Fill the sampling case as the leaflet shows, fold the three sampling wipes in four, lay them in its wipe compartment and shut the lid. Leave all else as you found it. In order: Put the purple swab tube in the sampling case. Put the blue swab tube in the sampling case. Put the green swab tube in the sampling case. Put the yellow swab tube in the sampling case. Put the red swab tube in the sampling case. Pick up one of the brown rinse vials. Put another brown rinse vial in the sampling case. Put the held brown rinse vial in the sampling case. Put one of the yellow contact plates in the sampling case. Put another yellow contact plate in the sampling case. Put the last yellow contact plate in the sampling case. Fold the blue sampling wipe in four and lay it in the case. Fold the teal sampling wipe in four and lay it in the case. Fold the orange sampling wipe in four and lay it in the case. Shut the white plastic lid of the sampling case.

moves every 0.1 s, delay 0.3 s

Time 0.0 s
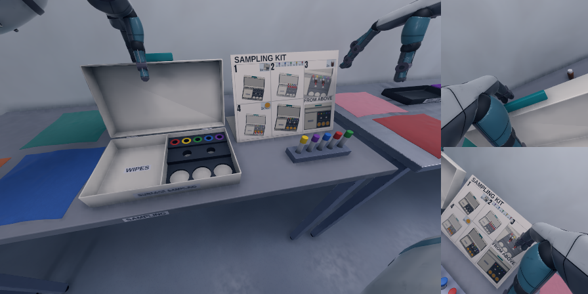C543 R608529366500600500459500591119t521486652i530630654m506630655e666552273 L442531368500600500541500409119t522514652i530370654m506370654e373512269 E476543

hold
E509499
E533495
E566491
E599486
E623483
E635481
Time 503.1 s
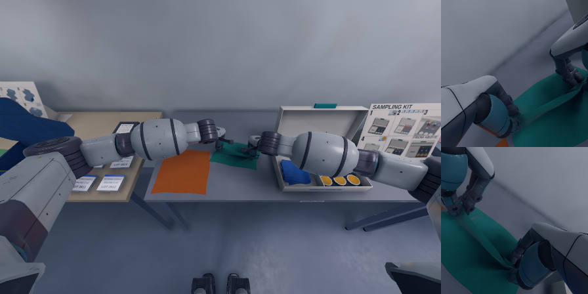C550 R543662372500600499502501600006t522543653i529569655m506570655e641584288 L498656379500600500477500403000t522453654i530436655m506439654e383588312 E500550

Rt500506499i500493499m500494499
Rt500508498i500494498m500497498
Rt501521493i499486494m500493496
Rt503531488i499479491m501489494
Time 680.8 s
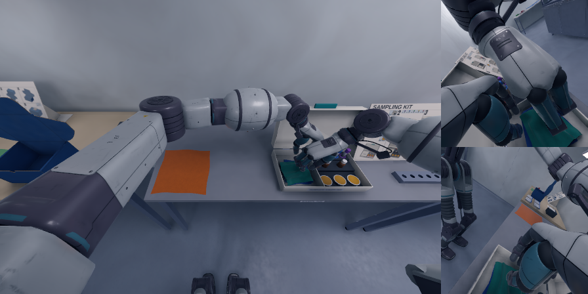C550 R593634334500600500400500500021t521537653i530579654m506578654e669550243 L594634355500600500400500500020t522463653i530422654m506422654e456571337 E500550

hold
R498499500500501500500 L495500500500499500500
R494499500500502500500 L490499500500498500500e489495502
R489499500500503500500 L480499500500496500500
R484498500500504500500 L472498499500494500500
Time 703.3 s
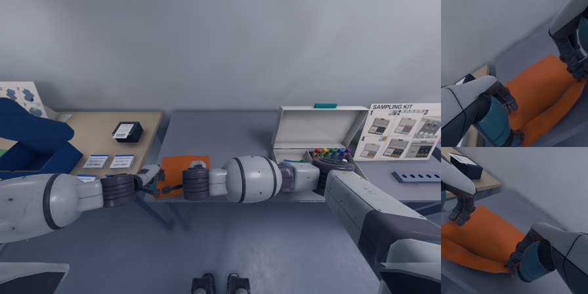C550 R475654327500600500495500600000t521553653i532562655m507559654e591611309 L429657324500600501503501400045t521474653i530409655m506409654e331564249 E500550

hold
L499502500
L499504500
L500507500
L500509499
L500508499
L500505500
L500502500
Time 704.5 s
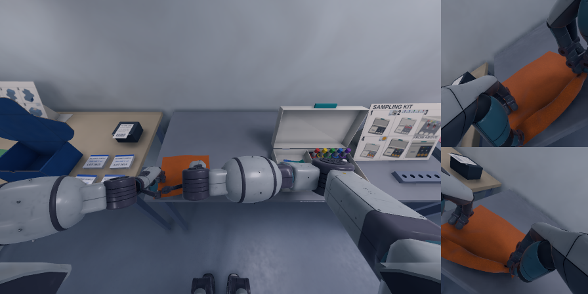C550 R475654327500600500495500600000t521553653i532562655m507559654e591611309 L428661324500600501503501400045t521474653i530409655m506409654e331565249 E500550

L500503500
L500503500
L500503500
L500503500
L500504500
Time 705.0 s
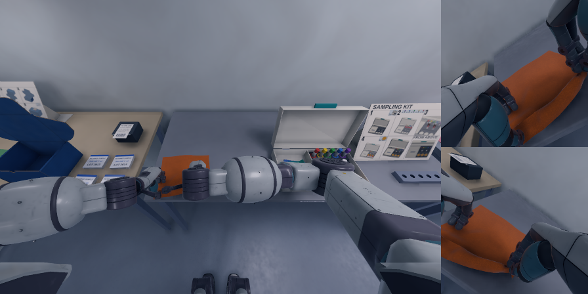C550 R475654327500600500495500600000t521553653i532562655m507559654e591611309 L428662324500600501503501400045t521474653i530409655m506409654e332566249 E500550

L500503500t500501501
Lt501501501
L500503500501500500500
hold
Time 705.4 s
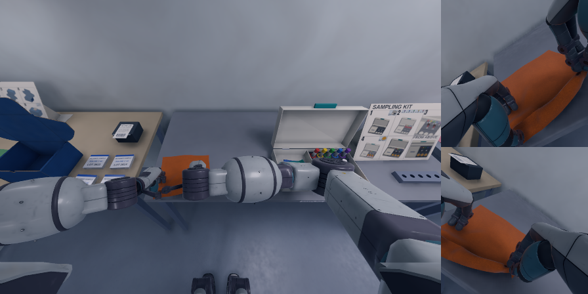C550 R475654327500600500495500600000t521553653i532562655m507559654e591611309 L428663324500600500503500400044t521474653i530409655m506409654e332566250 E500550

L499503500
Lt502502501
hold
hold
L500503500t501502500
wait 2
Lt501496500i500504500m500503500
Lt500495500i500506500m500505500
Li500506500
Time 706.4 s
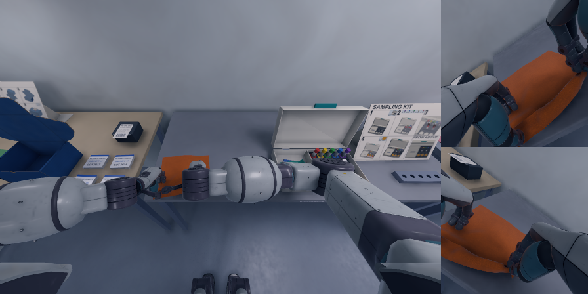C550 R475654327500600500495500600000t521553653i532562655m507559654e591611309 L428663324500600501503501400045t521475653i530409655m506409654e332566249 E500550

Lt500495500i500506500m500505500
Lt500495500i500506500m500505500
Lt501495500i500506500m500505500
Lt501494500i500506500m500505500
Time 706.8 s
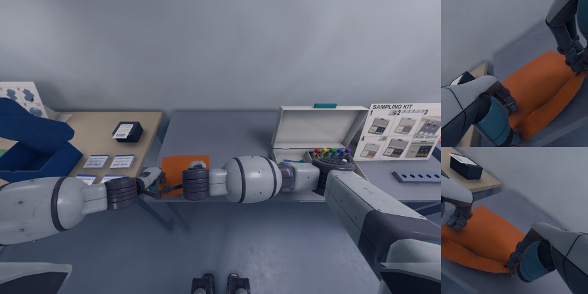C550 R475654327500600500495500600000t521553653i532562655m507559654e591611309 L428663324500600501503501400036t521472653i530416655m506414654e331566250 E500550

Lt501494500i500506500m500505500
Lt500494500i500506500m500505500
Lt500494500i500507500m500505500
Lt500493500i500507500m500505500
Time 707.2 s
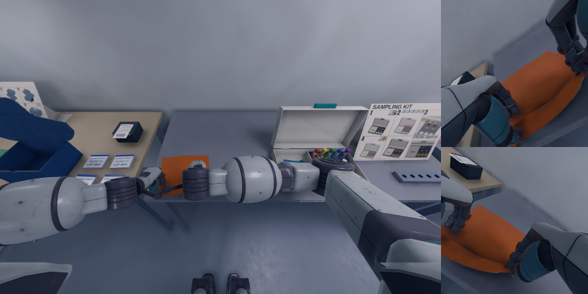C550 R475654327500600500495500600000t521553653i532562655m507559654e591611309 L428662324500600501503501400025t521467654i530423655m506421654e331566250 E500550

Lt500493499i500507499m500505500
Lt500492499i500507499m500505500
Lt500493500i500506500m500505500
Li500505500m500505500
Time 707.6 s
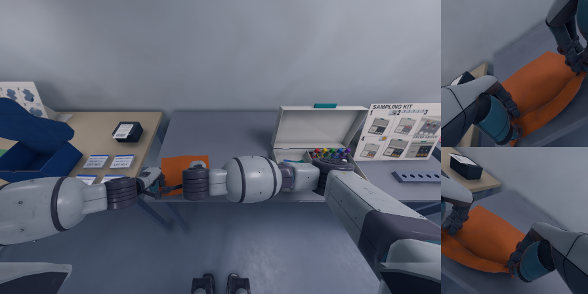C550 R475654327500600500495500600000t521553653i532562655m507559654e591611309 L429662324500600501503501400012t521462654i530431655m506427655e331566250 E500550

Lt501494500i500505499m500505500
Lt501492499m500505500
Lt501491499m500505500
L499503501t501491499m500505500
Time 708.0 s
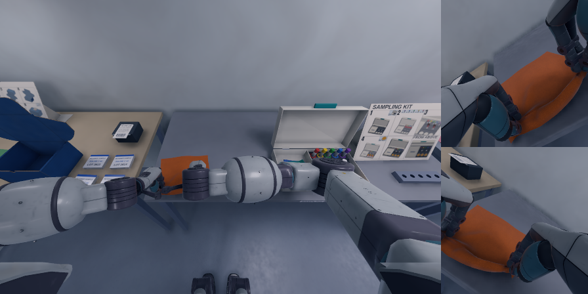C550 R475654327500600500495500600000t521553653i532562655m507559654e591611309 L429662324500600501503501400002t521457654i530438655m506433655e331566250 E500550

Lt500491499
Lt500494498i500502499m500501499
Lt502483495i499510497m500504498
L499503501t503472490i499518493m501507496
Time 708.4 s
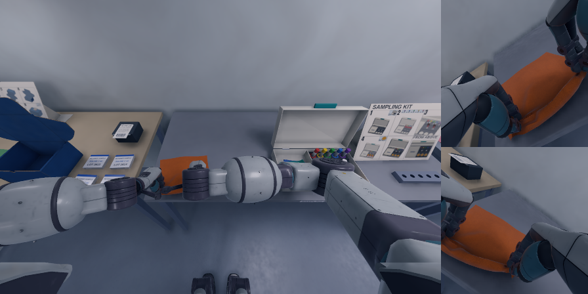C550 R475654327500600500495500600000t521553653i532562655m507559654e591611309 L429662324500600501503501400000t521454655i530436655m506438655e331566250 E500550

Lt504465486i498523490m501510495
hold
hold
hold
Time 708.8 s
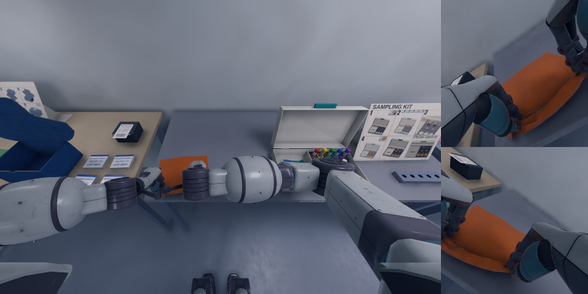C550 R475654327500600500495500600000t521553653i532562655m507559654e591611309 L428662324500600501503501400000t521453654i532437655m506440654e331566249 E500550

L499504500
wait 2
L499500501
hold
L499497502500501500500
L499493502
L498488503499501500500
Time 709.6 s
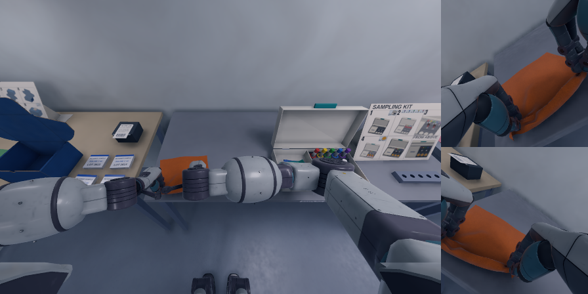C550 R475654327500600500495500600000t521553653i532562655m507559654e591611309 L428662324500600501503501400000t521452654i531437655m506440654e331566249 E500550

L498487503499502501500
L499488503
L499490502500501500500
L499493502
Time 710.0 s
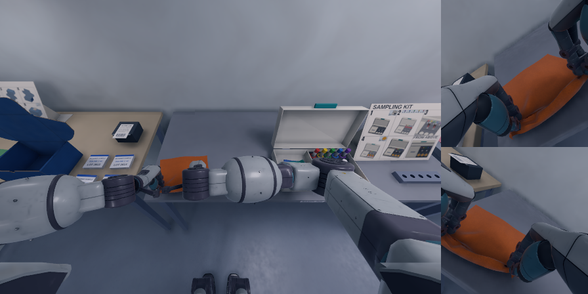C550 R475654327500600500495500600000t521553653i532562655m507559654e591611309 L428658325500600501502501400000t521452654i531437655m506440654e331563248 E500550

L500496501499501500500
hold
L499500501500500500500
hold
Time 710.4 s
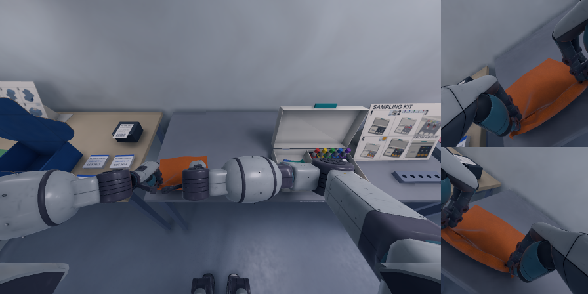C550 R475654327500600500495500600000t521553653i532562655m507559654e591611309 L428655326500600500500500400000t521452654i531437655m506440654e330562248 E500550

L500500500
hold
hold
hold
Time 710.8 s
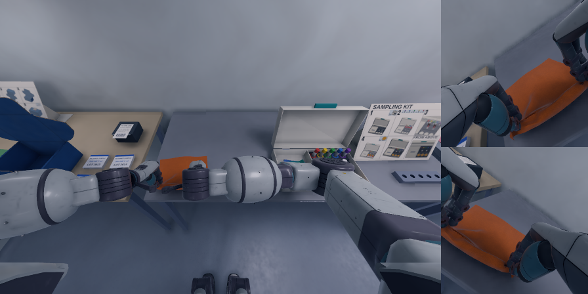C550 R475654327500600500495500600000t521553653i532562655m507559654e591611309 L428654326500600500500500400000t521452654i531437655m506440654e330562248 E500550

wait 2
R500497501 L500497500
R500493502 L500493501499500500500
R501487503499500500500 L501487504
R502482505498500500500 L501482506498500500500
R502475507497500500500e499488509 L501476507498500500500
R502472508497500499500e498486511 L502472508497500500500
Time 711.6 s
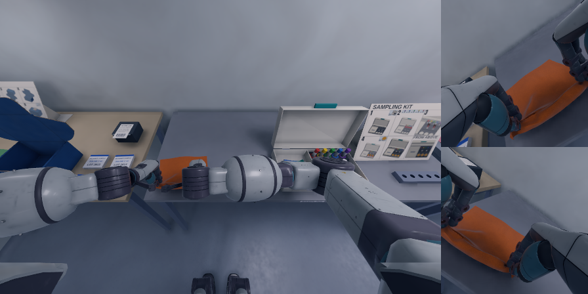C550 R475651328500600499495501600000t521553653i532562655m507559654e591610310 L428651327500600499500499400000t521452654i531437655m506440654e330561248 E500550

R502470508497500499500e497486511 L502470509497500500500
R502470507497500500500e498487510 L502470509497500500500
R503470506497500500500e499487510 L502470507497500500500
R505470506497500499500e500484511 L505470506497500500500
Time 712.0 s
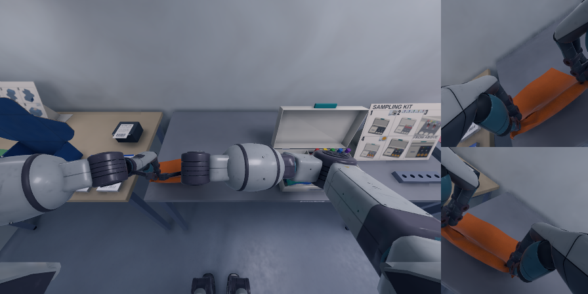C550 R476639331500600495495505600000t521553653i532562655m507559654e590605314 L428640330500600496500496400000t521452654i531437655m506440654e330558249 E500550

R507470505497500499500e504471515 L507470505497500500500
R509471503497500500500e509457519 L508470503497500500500
R511471501496501500500e513450519 L510471501496500500500
R512472499496501499500e514449517 L512472499496500500500
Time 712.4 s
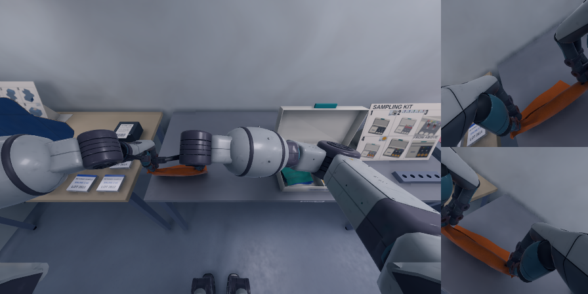C550 R478626333500600491495509599000t521553653i532562655m507559654e591596319 L430626333500600491500491400000t521452654i531437655m506440654e330555252 E500550

R514472499496500499500e516447513 L513472499496501500500
R516474498495500500500e519447509 L515474497496501500500
R519475497495501500500e521453503 L518475497496501500500
R521477497496501500500e521469497 L521477497496500501500
